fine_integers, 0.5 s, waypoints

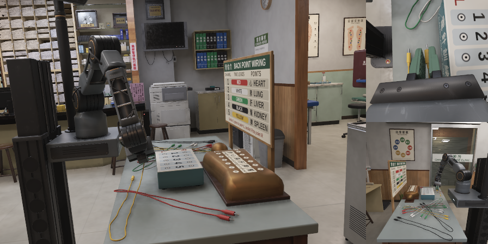R 285 -238 93, 10 78 -62, 98 5 21, 11. Base. Camera 323 -1284 390, 11 98 -16, 99 -12 -6
28457,-23825,9263,-16013,-18640,-9949,1054,0,0,0

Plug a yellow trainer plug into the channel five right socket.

33273,-26640,15562,-13985,-26801,-9888,0,19,1,0
